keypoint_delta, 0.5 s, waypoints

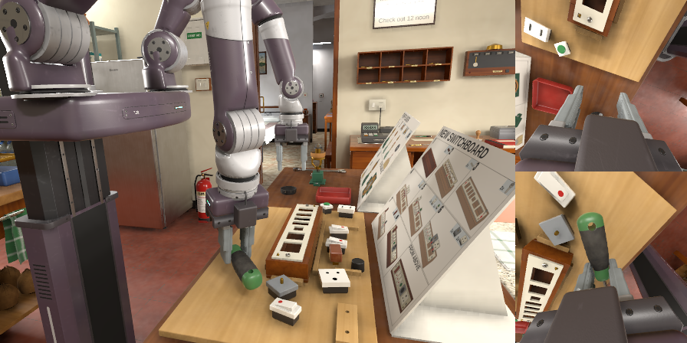R -48 277 531, -8 98 17, -91 0 -42, 27. L 94 221 946, 0 100 0, -99 0 11, 59. Base. Camera 363, -1 24 97, 100 3 0

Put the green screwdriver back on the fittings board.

R482526503483505444526503489 L500500500 B500500500
